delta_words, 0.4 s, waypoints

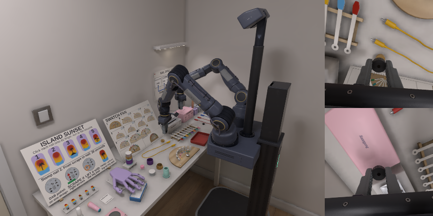R 132 664 1643, 0 100 0, 48 0 -88, 24. L -3 704 1299, 0 100 1, -48 1 -88, 25. Base. Camera 1595, -1 37 93, 100 3 0

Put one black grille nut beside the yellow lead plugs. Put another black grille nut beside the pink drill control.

R right 28 down 13 away 31 cw 30 close 24 L right 2 down 54 near 55 cw 15 close 25 B500500500
